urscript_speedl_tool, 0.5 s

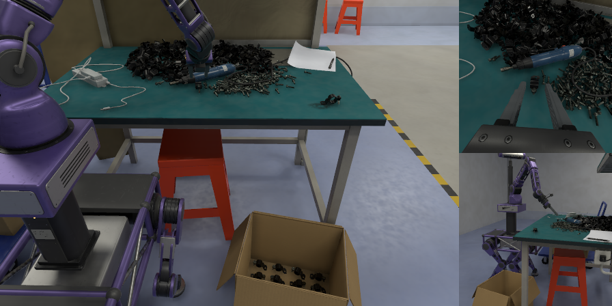R -111 390 1053, -11 70 70, 99 0 16, 40. Camera 1215, 0 57 82, 100 1 0

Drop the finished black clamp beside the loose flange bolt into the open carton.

speedl(in_tool([-0.013, -0.002, 0.018, 0.01, 0.00, -0.01]), a=5)
rq_move(150)
